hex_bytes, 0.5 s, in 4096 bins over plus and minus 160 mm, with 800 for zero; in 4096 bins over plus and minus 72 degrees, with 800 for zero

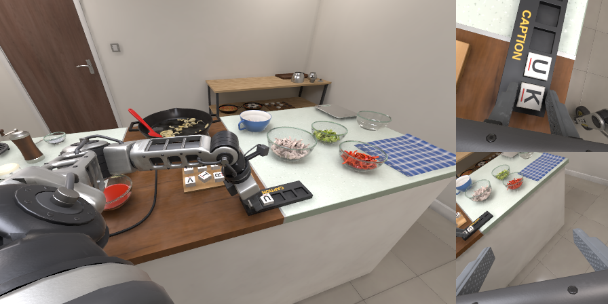R 366 83 -105, 27 57 78, 94 4 -35, 110. L 74 399 363, 39 91 13, 32 1 -95, 40. Base. Head 43 33. Camera 430, 0 54 84, 100 0 0

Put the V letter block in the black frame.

80080080080080080000087D7DB6A580080080099B800800800800800
